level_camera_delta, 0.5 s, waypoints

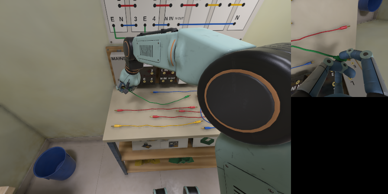R -92 411 446, -24 95 18, -76 -30 58, 18, tips 0 28 102, 11 1 132, -11 2 132. Base. Camera 535, 0 72 70, 100 0 0

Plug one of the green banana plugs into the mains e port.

R403482485498549499485t500500500i488500493m512499493 B500500500
